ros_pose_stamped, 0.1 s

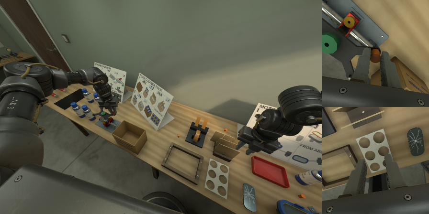R 419 -291 241, 0 0 -100, -34 -94 0, 31. L 549 473 148, 0 0 -100, 30 -96 0, 17. Base. Camera 129 19 726, 68 17 -71, 24 -97 0
right_pose: {position: {x: 0.4190, y: -0.2913, z: 0.2414}, orientation: {x: 0.985, y: -0.172, z: 0.002, w: 0.002}}
right_gripper: {position: 0.0307}
left_pose: {position: {x: 0.5486, y: 0.4735, z: 0.1480}, orientation: {x: 0.989, y: 0.149, z: 0.000, w: 0.001}}
left_gripper: {position: 0.0174}
base: {forward: 0.0000, left: 0.0000, turn_left: 0.000}

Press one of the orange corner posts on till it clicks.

right_pose: {position: {x: 0.4190, y: -0.2911, z: 0.2412}, orientation: {x: 0.985, y: -0.172, z: 0.002, w: 0.002}}
left_pose: {position: {x: 0.5481, y: 0.4744, z: 0.1469}, orientation: {x: 0.989, y: 0.149, z: -0.001, w: 0.000}}
left_gripper: {position: 0.0303}
